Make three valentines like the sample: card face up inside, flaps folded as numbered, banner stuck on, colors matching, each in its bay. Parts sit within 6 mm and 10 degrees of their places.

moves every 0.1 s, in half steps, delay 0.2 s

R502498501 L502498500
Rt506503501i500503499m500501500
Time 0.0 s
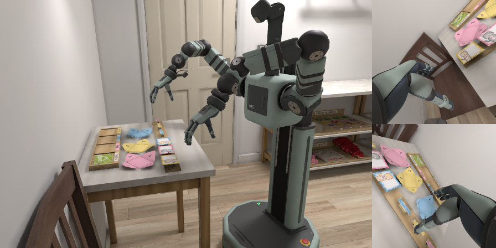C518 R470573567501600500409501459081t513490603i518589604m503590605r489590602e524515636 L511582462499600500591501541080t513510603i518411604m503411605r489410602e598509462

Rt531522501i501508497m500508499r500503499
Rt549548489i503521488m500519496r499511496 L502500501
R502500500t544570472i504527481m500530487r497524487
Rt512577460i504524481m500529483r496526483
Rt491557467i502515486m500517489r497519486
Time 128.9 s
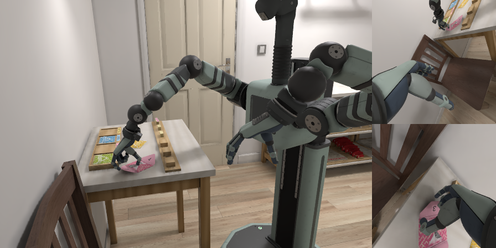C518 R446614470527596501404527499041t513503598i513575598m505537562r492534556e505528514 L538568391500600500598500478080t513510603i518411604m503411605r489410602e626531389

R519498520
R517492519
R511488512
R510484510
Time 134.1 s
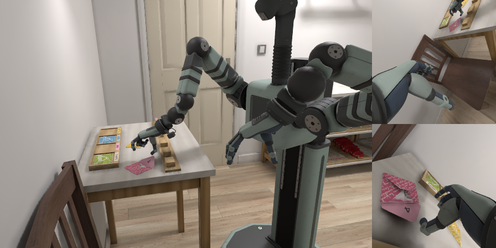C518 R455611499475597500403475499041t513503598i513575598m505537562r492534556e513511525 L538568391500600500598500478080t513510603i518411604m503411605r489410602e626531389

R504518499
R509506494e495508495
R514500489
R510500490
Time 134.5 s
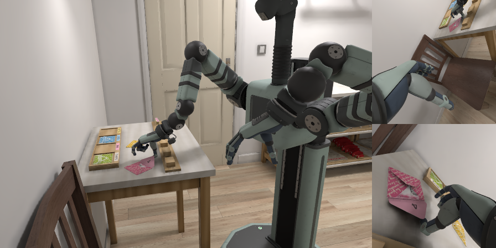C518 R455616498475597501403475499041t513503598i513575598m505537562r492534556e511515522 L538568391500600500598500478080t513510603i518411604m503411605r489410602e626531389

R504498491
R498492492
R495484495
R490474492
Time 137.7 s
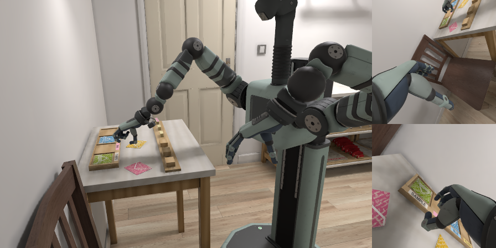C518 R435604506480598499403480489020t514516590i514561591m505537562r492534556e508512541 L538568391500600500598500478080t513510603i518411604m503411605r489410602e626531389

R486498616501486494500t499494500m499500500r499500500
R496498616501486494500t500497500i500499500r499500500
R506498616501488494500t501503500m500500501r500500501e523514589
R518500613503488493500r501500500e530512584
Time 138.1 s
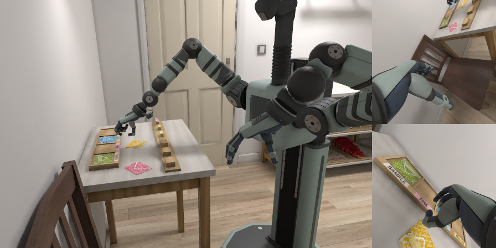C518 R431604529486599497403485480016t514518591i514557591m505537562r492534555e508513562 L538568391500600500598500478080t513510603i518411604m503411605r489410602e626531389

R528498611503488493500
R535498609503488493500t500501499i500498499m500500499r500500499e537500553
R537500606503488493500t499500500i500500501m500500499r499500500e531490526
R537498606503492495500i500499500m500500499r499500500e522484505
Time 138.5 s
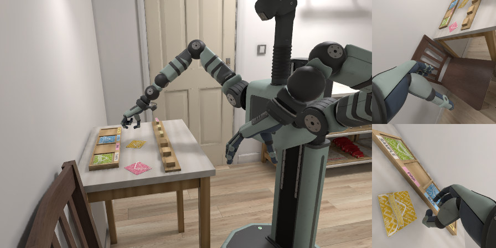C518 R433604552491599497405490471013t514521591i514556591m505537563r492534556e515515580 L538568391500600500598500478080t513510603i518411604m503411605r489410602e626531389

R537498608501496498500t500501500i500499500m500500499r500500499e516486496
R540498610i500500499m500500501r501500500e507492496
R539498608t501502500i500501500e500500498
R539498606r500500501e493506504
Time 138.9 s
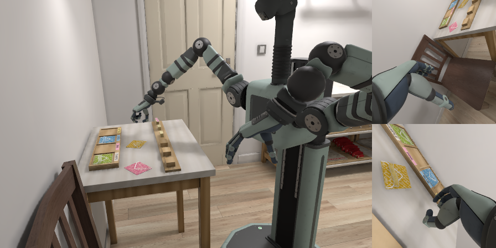C518 R441604575494600497406493465013t514521591i514556591m505537561r491534555e520512584 L538568391500600500598500478080t513510603i518411604m503411605r489410602e626531389

R538502604e488516509
R536504594e485524514
R531508583e484528518
R523512563e483530516
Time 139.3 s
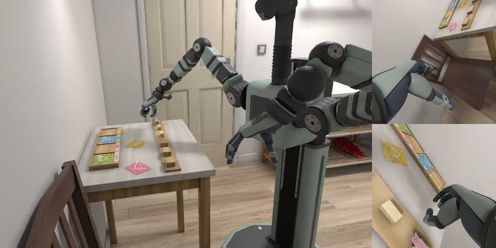C518 R448603597494600497406493465011t515523591i514556591m505536562r492534555e520513584 L538568391500600500598500478080t513510603i518411604m503411605r489410602e626531389

R516518543e483528514
R509512521e489518507
hold
R504498499
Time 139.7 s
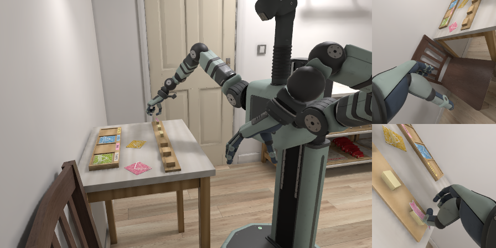C518 R453606611494600497406494466011t515523591i514556591m505536562r491534556e517519588 L538568392500600500598500478080t513510603i518411604m503411605r489410602e626531389

hold
hold
hold
hold
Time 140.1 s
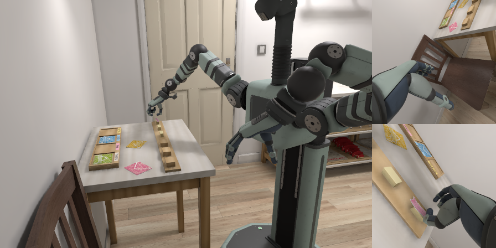C518 R454607612494600497406493466011t515523591i514557591m505536562r491534556e516520588 L538568391500600500598500478080t513510603i518411604m503411605r489410602e626531389

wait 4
R503498497
hold
R502498500
hold
R502502500
R502514500e487510497
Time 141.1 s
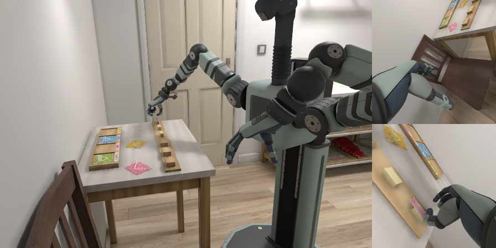C518 R454606611494600497406493466011t515523591i514557591m505536562r491534556e516519588 L538568391500600500598500478080t513510603i518411604m503411605r489410602e626531389

R500526500e476520495
R500528500
R500522500
R502512500
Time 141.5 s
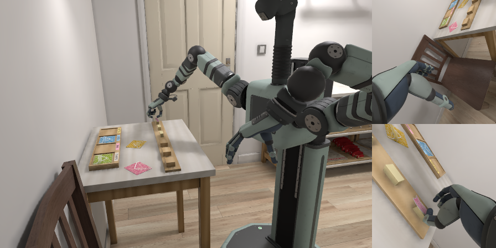C518 R454609611494600497406494466011t515523591i514557591m505536562r491534556e514521587 L538568391500600500598500478080t513510603i518411604m503411605r489410602e626531389

R502504500
hold
Rt500499501
hold
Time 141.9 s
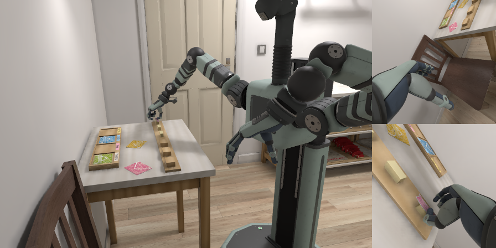C518 R453612611494600497406493466011t514523590i514557591m505536562r491534556e513523588 L538568391500600500598500478080t513510603i518411604m503411605r489410602e626531389

hold
R502498500
R504492501
R511490504t500499501
R518492506
R518496506500500500500
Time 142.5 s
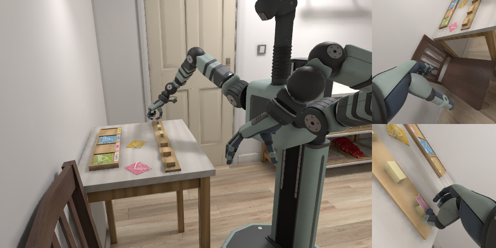C518 R454612611494600497406494466012t514522591i514557591m505536562r491534556e513523588 L538568391500600500598500478080t513510603i518411604m503411605r489410602e626531389

R511502504t500500499
R506506501
R504508501
hold
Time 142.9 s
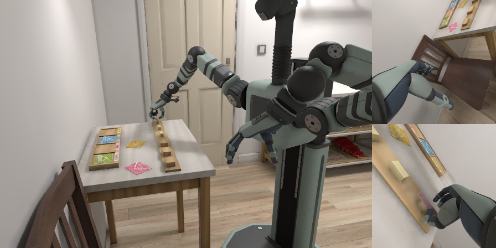C518 R456612612494600497406494466012t514522591i514557591m505536562r491534556e514522588 L538568391500600500598500478080t513510603i518411604m503411605r489410602e626531389

hold
hold
R502500500t500503500i500497500
Rt500504500i500495500
hold
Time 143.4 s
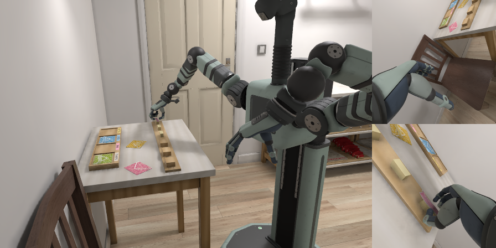C518 R456613612494600497406494466012t514522590i514556591m505536562r491534556e514523589 L538568391500600500598500478080t513510603i518411604m503411605r489410602e626531389

R502498500t500503500i500495500
Ri500495500
Rt500502500i501495500
Rt500502500i501495500
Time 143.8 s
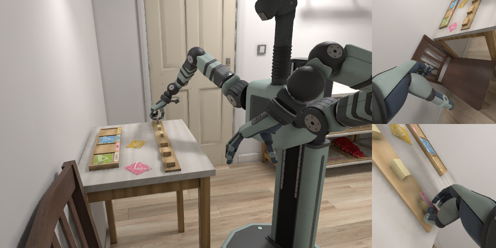C518 R456613612494600497406494466005t514526590i515551592m505536562r491534556e513523589 L538568391500600500598500478080t513510603i518411604m503411605r489410602e626531389

Rt500502500i500500499
Rt500503500i500501499
Rt500500499i500497498m500500499r500500499
Rm500500498r500500498
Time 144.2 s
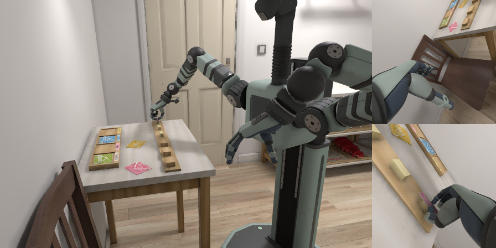C518 R456613612494600497406494466002t515528590i515549592m505536562r491534556e513523588 L538568391500600500598500478080t513510603i518411604m503411605r489410602e626531389

Rm500500497
Rr500500498
Ri500498500m500500498r500500498
hold
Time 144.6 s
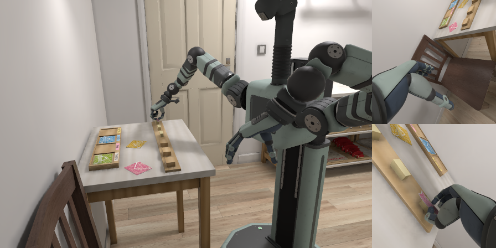C518 R456613612494600497406494466003t514527590i515548591m505537561r491534554e513523589 L538568391500600500598500478080t513510603i518411604m503411605r489410602e626531389

hold
R502498500
R502496500
hold
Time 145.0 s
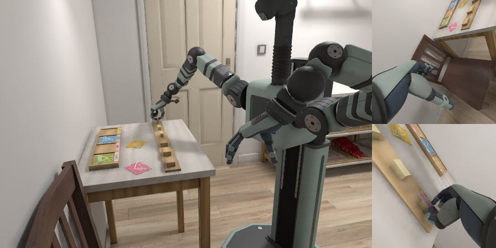C518 R456613612494600497406494466003t514527590i515548592m505537559r491534552e513523588 L538568391500600500598500478080t513510603i518411604m503411605r489410602e626531389

R502492500
R502490500
R502484501
R502478501
R502468500
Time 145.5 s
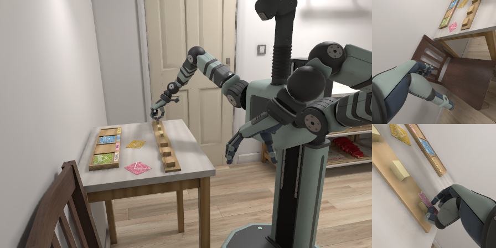C518 R456612612494600497406494466003t514527590i515547592m505537559r491534552e514522588 L538568391500600500598500478080t513510603i518411604m503411605r489410602e626531389

R502462500
R502466500e499488486
hold
R502496500
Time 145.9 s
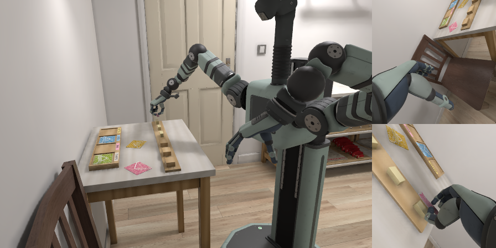C518 R456606612494600497406494466003t514527590i515547592m505537559r491534552e515519587 L538568391500600500598500478080t513510603i518411604m503411605r489410602e626531389

hold
hold
B501499505
B503498518
B506496536
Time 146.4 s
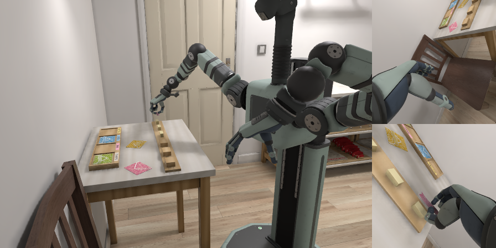C518 R456604612495600497406494466003t514527590i515547592m505537559r491534552e515519585 L538568391500600500598500478080t513510603i518411604m503411605r489410602e626531389

B510495552
B512494561
B512494563
B510495556
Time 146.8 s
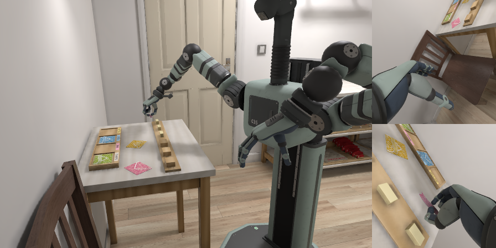C518 R445604599495600496410494457003t514527590i515547592m505536559r491534552e505519578 L546568387500600500599500487080t513510603i518411604m503411605r489410602e634531392

B507496541
B504498522
hold
hold
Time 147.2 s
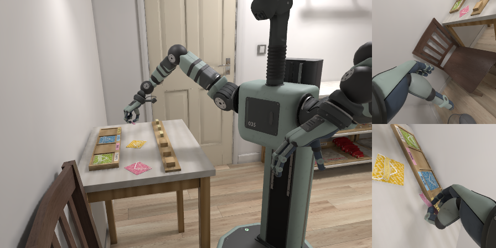C518 R427604573496600496418494443003t514527590i515547592m505536559r491534552e491519561 L561568379500600500600500503080t513510603i518411604m503411605r489410602e648531398

hold
hold
R501498496500502500500
R503498479500518500500
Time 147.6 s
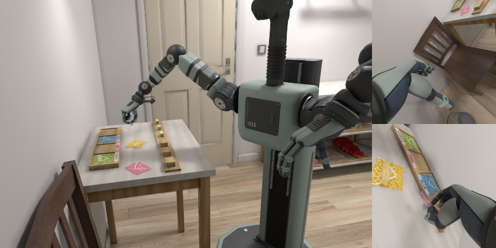C518 R427604571495600496418494443003t514527590i515547592m505536559r491534552e490519560 L563568379500600500600500505080t513510603i518411604m503411605r489410602e649531399

R505498458500534500500
R509498440500548500500
R511496430499558502500
R512498426499562502500
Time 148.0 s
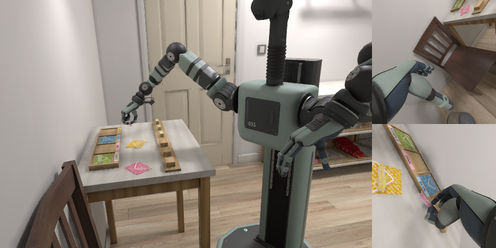C518 R427604567495600496412494453003t514527590i515547592m505536559r491534552e490515554 L562568379500600500600500505080t513510603i518411604m503411605r489410602e649531399

R511498422500564500500
R509498422500564500500
R509498422500564500500
R509500422498564500500
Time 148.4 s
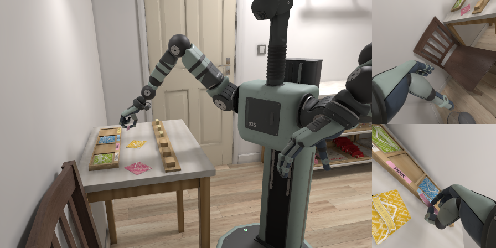C518 R429604552493600499400493494003t514527590i515547592m505536559r491534552e495508529 L563568379500600500600500505080t513510603i518411604m503411605r489410602e649531399

R509498422498566500500
R509498424498566500500
R511498424499566502500
R516500427498566500500e531524446
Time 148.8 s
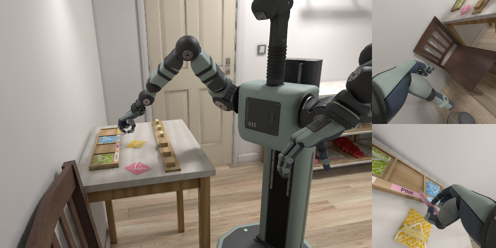C518 R430604537493600502406493533003t514527590i515547592m505536559r491534552e504511502 L563568378500600500600500505080t513510603i518411604m503411605r489410602e649531399

R520502428500566500500e515512474
R525500429500566500500e504514483
R529500430498566500500
R536502432498566499500
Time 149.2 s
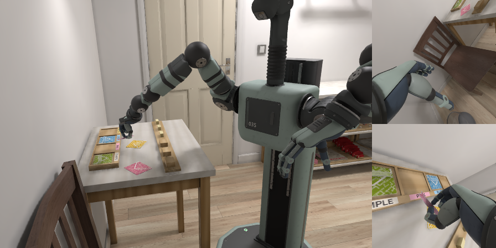C518 R434604520495600506436492576003t514527590i515547592m505536559r491534552e511515490 L563568378500600500600500505080t513510603i518411604m503411605r489410602e649531399

R539502436498564499500t501503500m500500499
R541502437500564498500
R541502439500566498500
R542504441500566498500t500502499i500497498
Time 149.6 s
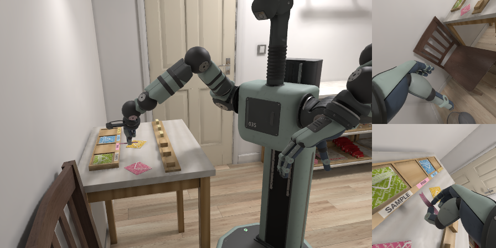C518 R440604506497600507472492596003t514527590i515547592m505536559r491534552e511520486 L563568378500600500600500505080t513510603i518411604m503411605r489410602e649531399

R542508441500564498500
R539512446498558499500
R533518455498552499500
R525522467500544498500
